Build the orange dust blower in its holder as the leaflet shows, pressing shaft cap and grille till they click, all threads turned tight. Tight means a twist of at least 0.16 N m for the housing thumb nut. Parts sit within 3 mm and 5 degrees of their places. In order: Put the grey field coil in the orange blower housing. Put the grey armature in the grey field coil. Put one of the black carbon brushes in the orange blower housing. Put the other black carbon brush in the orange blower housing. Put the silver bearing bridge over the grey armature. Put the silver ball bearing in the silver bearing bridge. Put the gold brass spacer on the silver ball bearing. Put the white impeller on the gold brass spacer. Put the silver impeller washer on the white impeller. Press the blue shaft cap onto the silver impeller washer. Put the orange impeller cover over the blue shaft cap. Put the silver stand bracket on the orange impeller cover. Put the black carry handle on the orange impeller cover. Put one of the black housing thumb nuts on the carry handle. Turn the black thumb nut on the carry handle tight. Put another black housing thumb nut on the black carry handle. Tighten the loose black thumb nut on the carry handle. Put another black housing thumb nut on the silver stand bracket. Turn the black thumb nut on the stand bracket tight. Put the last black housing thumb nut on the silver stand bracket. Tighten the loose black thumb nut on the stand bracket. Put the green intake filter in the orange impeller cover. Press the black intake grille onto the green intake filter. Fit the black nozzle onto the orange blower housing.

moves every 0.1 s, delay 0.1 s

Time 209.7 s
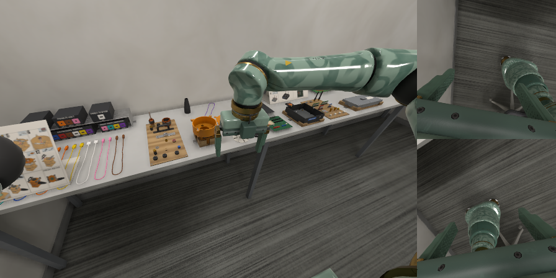C540 R519582333500600500599500514110e589523316 L360573249500600500595500531110e417542286 E482540

hold
E510505
E533515
E557526
E569531
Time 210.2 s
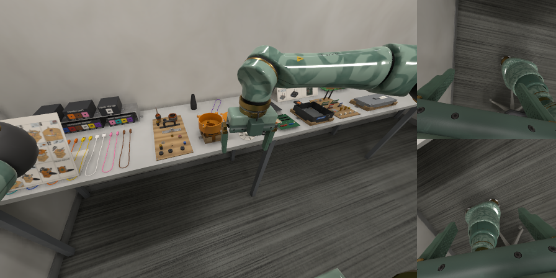C543 R530581331500600500600500503110e598522306 L363572264500600500598500521110e423541295 E488543

E558526
hold
hold
hold
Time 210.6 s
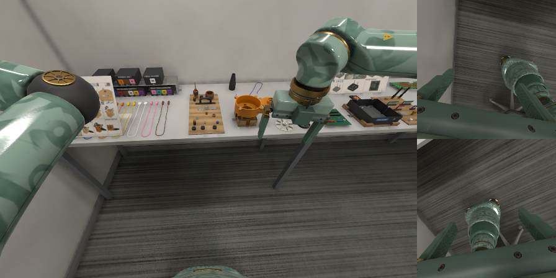C548 R549579323500600500599500484110e611520286 L372570291500600500600500501110e437539309 E500548

hold
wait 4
B502499500
B503498499
R500500500 B505498499
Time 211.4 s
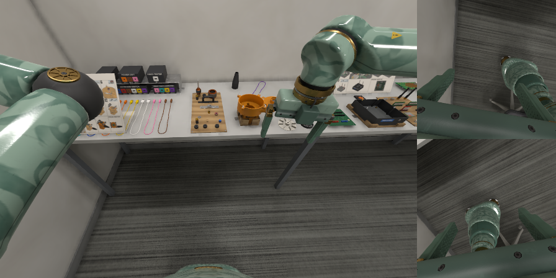C548 R549579323500600500599500483110e611520286 L373570291500600500600500501110e438539310 E500548

B507497499
B509496499
B510495498
R501500500 B512494498
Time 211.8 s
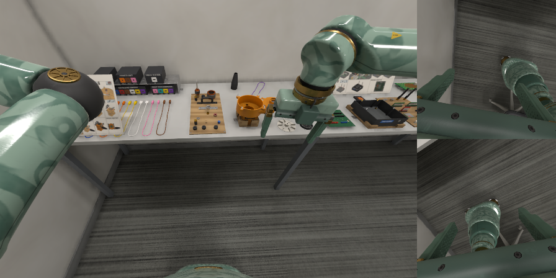C548 R549579323500600500599500483110e612520286 L373570292500600500600500501110e438539310 E500548

L500499499 B514493498
B515492498
B516492497
B518492497
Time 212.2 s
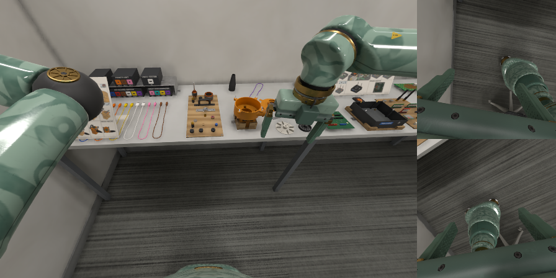C548 R549579323500600500599500483110e612520286 L372570291500600500600500501110e438539310 E500548

B519491497
B520490496
B522489496
B523488496
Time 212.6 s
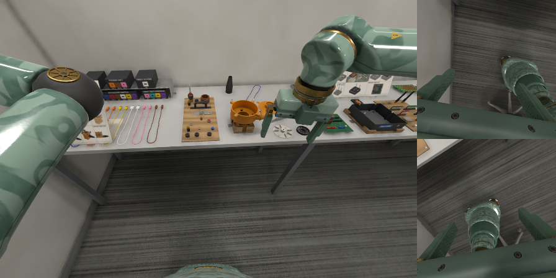C548 R549579323500600500599500483110e612520287 L372570291500600500600500501110e438539311 E500548

B524488496
B525488496
B526488496
B527487496
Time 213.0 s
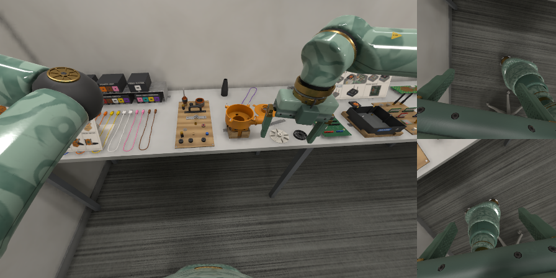C548 R549579323500600500599500483110e612520287 L372570291500600500600500501110e439539311 E500548

B527486495
B528486495
B528486495
B529486495
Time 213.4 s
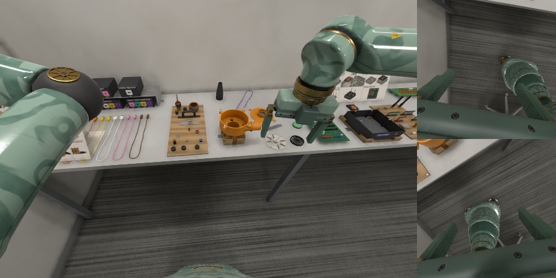C548 R549579323499600500599501483110e612520287 L372570291500600500600500501110e438539311 E500548

B529486495
B529486495
B529486495
B529486496
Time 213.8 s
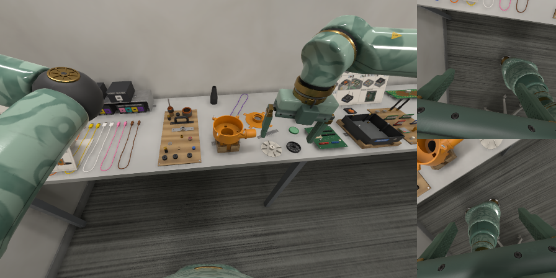C548 R549579323500600500599500483110e612520287 L372570291500600500600500501110e439539311 E500548

B528486496
B528485495
B528486495
B528486495
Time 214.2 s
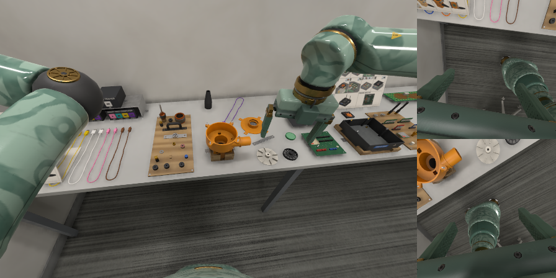C548 R549579323500600500599500483110e612520287 L372570291500600500600500501110e439539311 E500548

B528486495
B527487496
B525488496
B525488496
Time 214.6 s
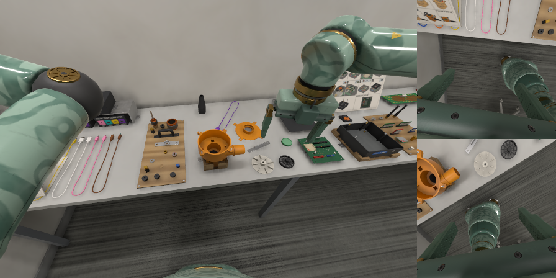C548 R549579323499600500599501483110e612520286 L372570291500600500600500501110e438539311 E500548

B524488496
B523489496
B522489496
B520490496
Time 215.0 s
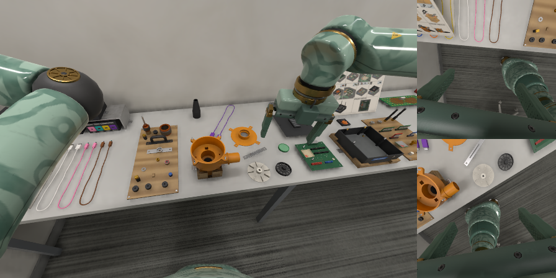C548 R549579323500600500599501483110e612520286 L372570291500600500600500501110e438539311 E500548

B519491497
B518491497
B517492497
B515493498
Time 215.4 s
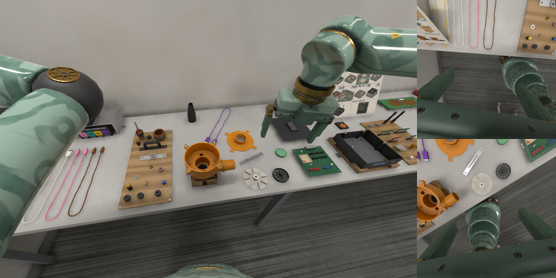C548 R549579323500600500599500483110e612520286 L372570291500600500600500501110e438539310 E500548

B513493498
B511494498
B510495498
B509496499
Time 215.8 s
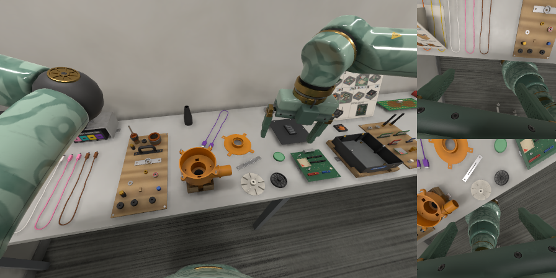C548 R549579323499600500599501483110e611520286 L372570291500600500600500501110e438539310 E500548

B507497499
B505498499
hold
B501499500
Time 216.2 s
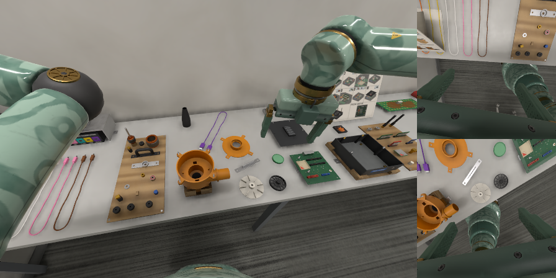C548 R549579323500600500599500483110e611520285 L372570291500600500600500501110e438539309 E500548

hold
hold
hold
hold
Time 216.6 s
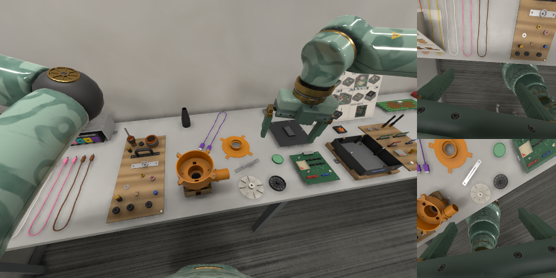C548 R549579323500600500599500483110e611520286 L372570291500600500600500501110e438539310 E500548

hold
R499500499
R497500498499502502500
R494501497498504504500
R491502495497506506500e502502499
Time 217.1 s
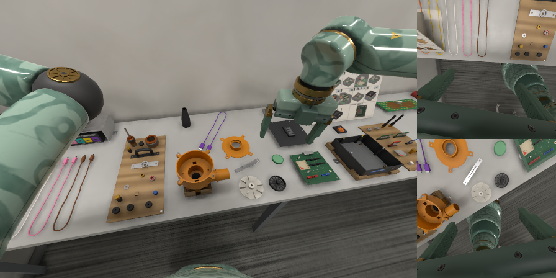C548 R548579322497600499598503480110e611521286 L372570291500600500600500501110e438539310 E500548

R487502493496508508500e501501499
R482502491494511510500e502502499
R478501490492514513500e504505498
R475498490491517515500e504506498
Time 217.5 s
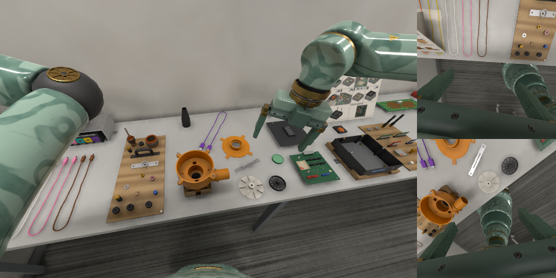C548 R540580319481598492592515464110e612522285 L372570291500600500600500501110e438539309 E500548

R472496489488520516500e505509498
R468492490485523518500e504507498
R465488491483525520500e503506498
R464482494480527521500e504506497
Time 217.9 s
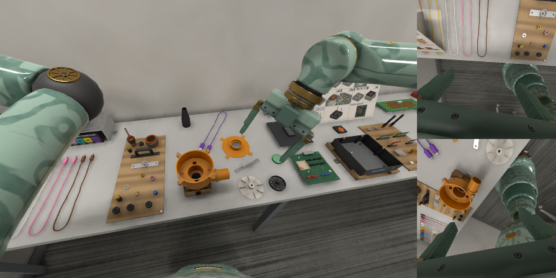C548 R527577315453587483570525433110e613524285 L372570291500600500600500501110e438539309 E500548

R464476498477530521500e504507497
R464469503474533522500e504507498
R466464509471534523500e505506497
R470460517467535524500e505505497
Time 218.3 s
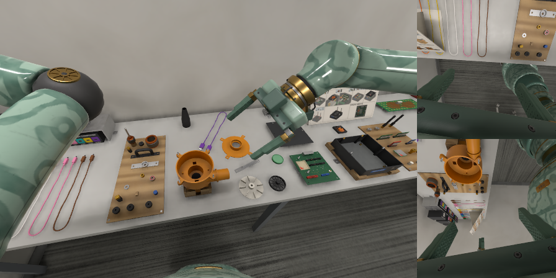C548 R512565316422560485525508403110e615527284 L372571292500600500600500501110e438539310 E500548

R476460525462537524500e504505497 Le500500501
R484460533459538525500e505505496
R493462540456538525500e505506496
R502467546452538526500e504506497
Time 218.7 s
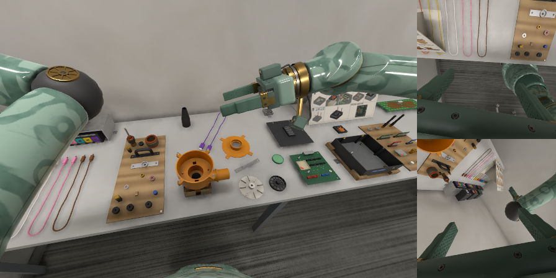C548 R504548329404525508479449416110e616528283 L372570291500600500600500501110e438539309 E500548

R511478550451537527500e504505497
R520488553449538527500e504506496
R528499551449537527500
R535508547450537527500
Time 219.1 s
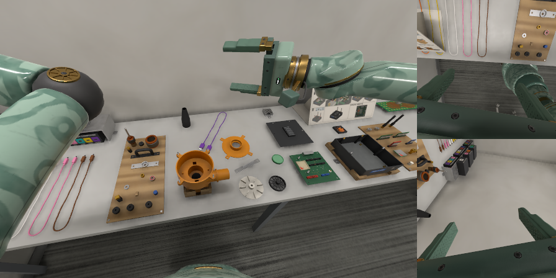C548 R512542351413510548483402489110e617530282 L372570291500600500600500501110e438539309 E500548

R540519542449538527500e503503497
R541529532451537525500e502503498
R542537521453537523500
R542541510455537521500
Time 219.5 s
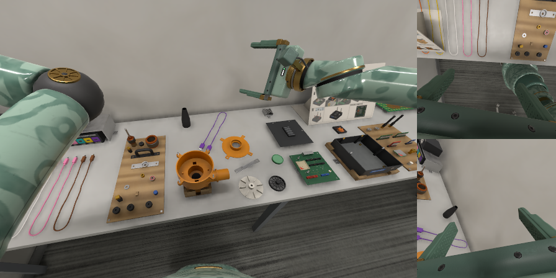C548 R529554366441529575533423555110e618531281 L372571292500600500600500501110e438539310 E500548

R540545499457536519500
R537545489460535516500
R534544479461534513500
R531541471463533511500e501500499
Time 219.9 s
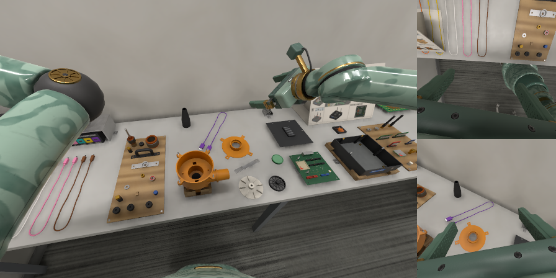C548 R544573363467563570577475558110e619531280 L372571292500600500600500501110e438539310 E500548

R527536466466531508500e500501500
R523531463469528505500
R520524461471525502500e500497500
R517520461474523501500e499501501
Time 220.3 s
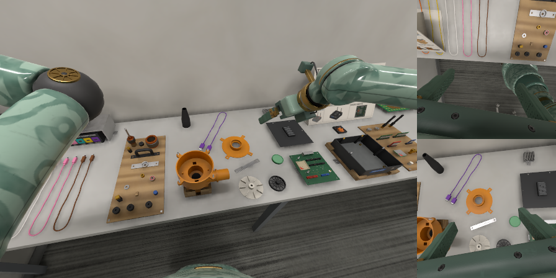C548 R555586347485588544597504525110e620531279 L372570292500600500600500501110e438539310 E500548

R515515463477520500500e500500500
R513511465479517498500e499499501
R511507468481515497500e500501501
R508504473485512498500
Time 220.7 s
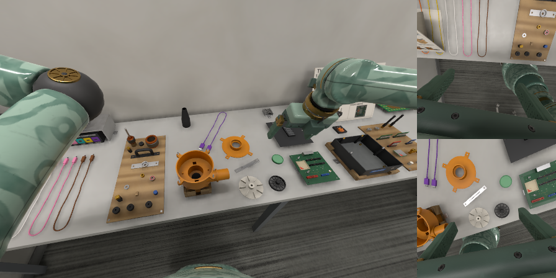C548 R560591333495598518600506497110e620531279 L372570291500600500600500501110e438539310 E500548

R507503477487510498500
R506501481490507498500e501499499
R504500486493505498500e500501500
R503500490495504498500e498501502
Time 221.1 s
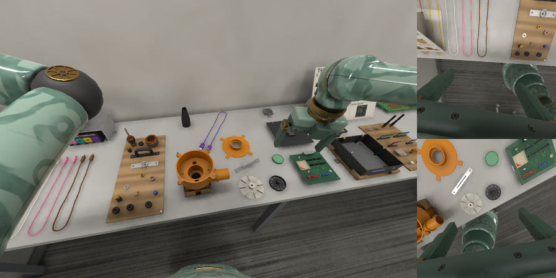C548 R563592324498600503599502485110e620530278 L372570291500600500600500501110e438538310 E500548

R501499495497502499500
hold
hold
hold
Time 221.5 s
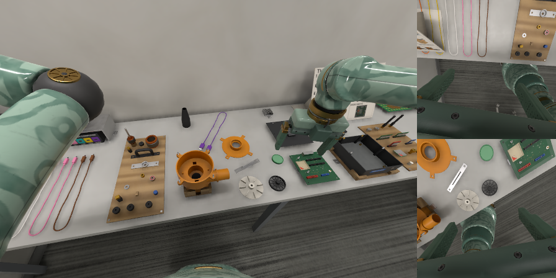C548 R563592323499600500599501483110e620531278 L372570291500600500600500501110e438539310 E500548

hold
R500500499 L498499497499500501500
L495498495498500502500
L492498492497501504500
L490497488495501505500
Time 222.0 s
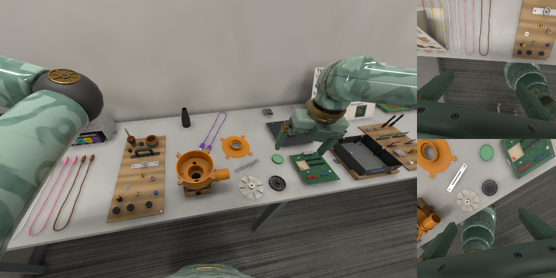C548 R563592323499600500599501483110e620531278 L370570290497600497600503500110e437540310 E500548

L488495485494501507500
L485493483492501508500e490518499
L483491481491502509500e486522498
L481489478489503511500
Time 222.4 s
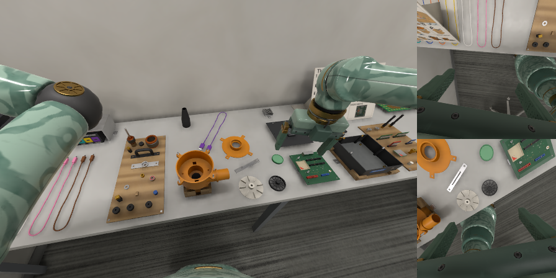C548 R563592323499600500599501483110e620531278 L364567283486598486599514497110e433547309 E500548

L480485476487503513500
L481481475485503513500
L482476475482504514500e483529492
L483472476480504515500e481534489
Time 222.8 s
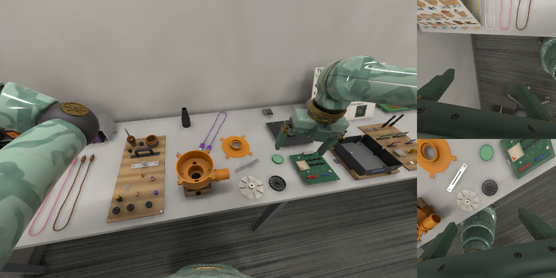C548 R563592323499600500599501483110e620531278 L356559272466588466594531487110e426558307 E500548

L484468479477505516500e481534487
L487463482475506517500e480534484
L491458487473506517500e479535481
L496453492470506518500e477535476
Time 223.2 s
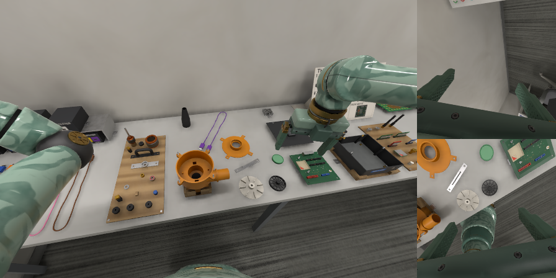C548 R563592323499600500599501483110e620531278 L351543265444560443583544466110e418572300 E500548

L501452500467506519500e475536472
L507453507467505520500e472534467
L513455515466505521500e468532462
L519459521467504523500e464527457
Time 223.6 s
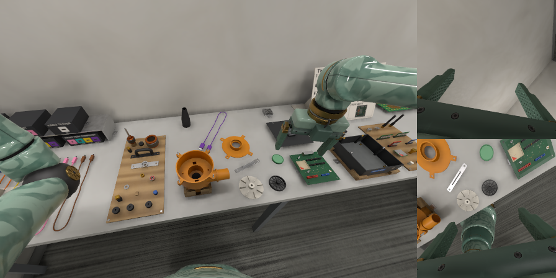C548 R563592323499600500599501483110e620531278 L353523267428509431566542437110e406586287 E500548

L524466527469504525500e460521452
L528474532470506527500e456512447
L531484535471508528500e454503444
L533495537473509527500e455493445
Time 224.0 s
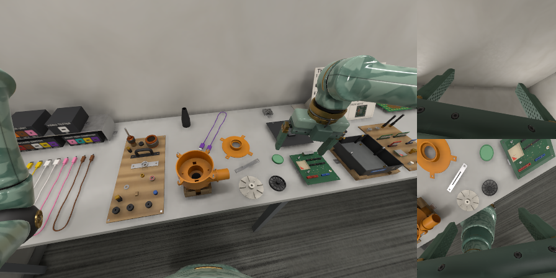C548 R563592323499600500599501483110e620531278 L365511281431452446545530416110e389591265 E500548

L533507539472511526500e457482447
L533519539470514524500e459474449
L532532538468515522500e462465455
L532544536465516521500e466456461
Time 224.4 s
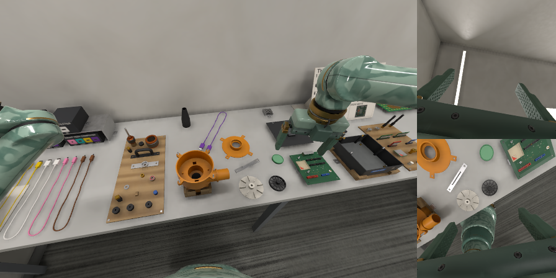C548 R563592323499600500599501483110e620531278 L380519298449415489520501402110e372581244 E500548

L532554531463516520500e470449469
L535561526459517521500e476445480
L544557526460517525500e482450490
L550538527470516526500e492469502
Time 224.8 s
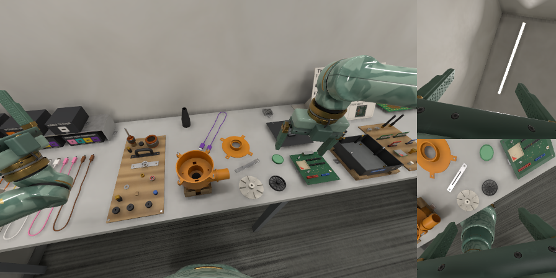C548 R563592323499600500599501483110e620531279 L396544311484415550505448415110e361560235 E500548

L549517529481514522500
L548504530488513519500
L547499530491513517500
L547497530491513516500e502505513
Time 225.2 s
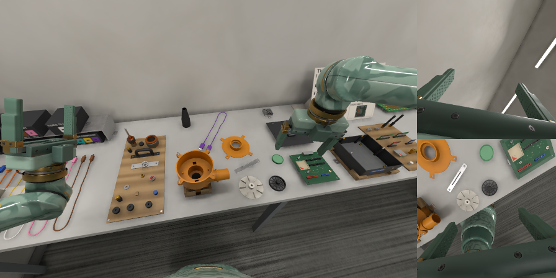C548 R563592323499600500599501483110e620531279 L417549323519429567507432427110e361559238 E500548

L547498529490514515500e503504516
L547499526489514515500e503503517
L547501523488514515500e503502518
L545502520488514515500e504501519
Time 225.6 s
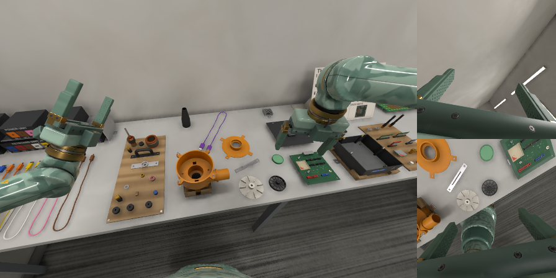C548 R563592323499600500599501483110e620531278 L437550335547448571509423437110e363561245 E500548

L543503516487514515500e505500519
L542505512487514516500e504498519
L540506508487514517500e505496521
L537506505487513518500e505494521
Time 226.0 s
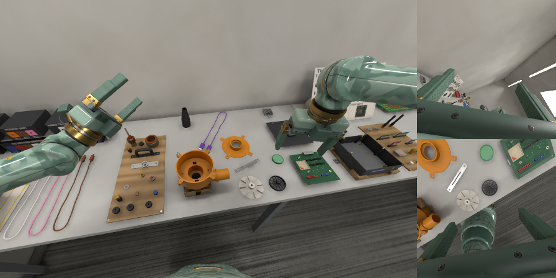C548 R563592323499600500599501483110e620531278 L455554340570475567517415450110e365561253 E500548

L533506501487512518500e505493521
L529507497488512518500e505492521
L525507494489511518500
L519508493489509519500
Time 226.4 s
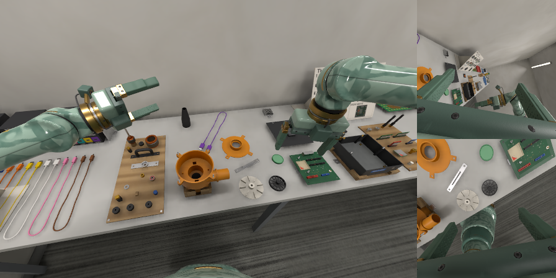C548 R563592323499600500599501483110e620531278 L467558339583508555533414462110e367557261 E500548

L514509491489508520500
L509509489490507521500
L504509488492506521500
L499509489493505521500e505482514
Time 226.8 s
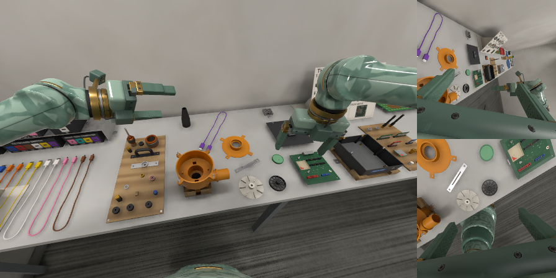C548 R563592323499600500599501483110e620531278 L471563335581540543555422470110e369552268 E500548

L494509489493504521500
L489511489493503521500
L485513489492501521500
L480514489492500520500
